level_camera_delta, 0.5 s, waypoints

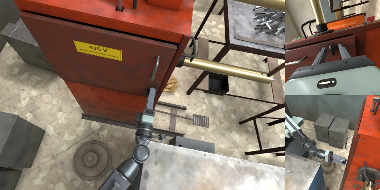R 117 721 314, 18 0 98, 0 100 0, 49. Camera 1521, 10 92 39, 99 -11 0

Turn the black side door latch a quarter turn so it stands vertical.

R501500500500500500460
